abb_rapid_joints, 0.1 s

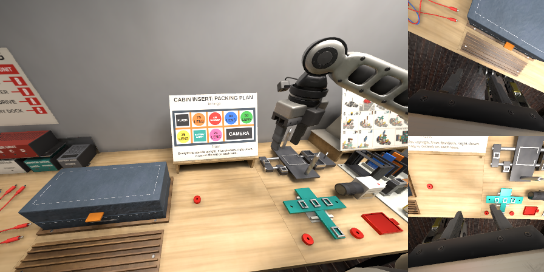R joints 93 81 -69 120 103 -111 41, 330 -350 273, 0 0 -100, 0 -100 0, 62. L joints 88 78 -67 121 100 -108 42, 341 331 257, 1 0 -100, -4 -100 0, 60. Torso joints 463. Base. Head -20 34. Camera 123 -30 505, 77 -28 -57, -34 -94 0
T_ROB_R: MoveAbsJ [92.7,80.6,-68.7,119.5,103.0,-110.6,41.4], vmax, fine, tool0;
T_ROB_R: g_MoveTo 61.7;
T_ROB_L: MoveAbsJ [87.6,77.6,-66.6,120.7,100.5,-107.9,42.5], vmax, fine, tool0;
T_ROB_L: g_MoveTo 59.7;
Set_torso [463.3];
Set_base [0.0,0.0,0.0];
Set_head [-20.1,34.5];

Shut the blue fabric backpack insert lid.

T_ROB_R: MoveAbsJ [92.7,80.6,-68.8,119.5,102.9,-110.6,41.3], vmax, fine, tool0;
T_ROB_L: MoveAbsJ [88.9,80.3,-65.0,119.9,102.1,-110.4,41.0], vmax, fine, tool0;
